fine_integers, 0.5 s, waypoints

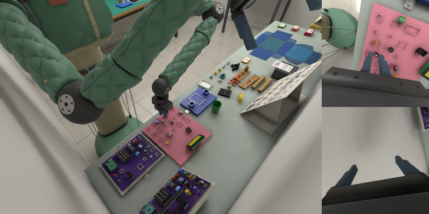R 862 151 1493, 78 -27 -57, -58 4 -81, 110. L 473 172 854, 0 0 -100, 99 16 0, 20. Camera 982 -190 1649, -53 37 -76, 62 78 -6
86230,15083,149295,-15502,18652,-10855,11000,47344,17249,85431,20361,23906,-47,1997

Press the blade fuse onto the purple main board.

86254,15084,149272,-15504,18657,-10847,11000,46565,20014,83602,20320,23948,-59,1997
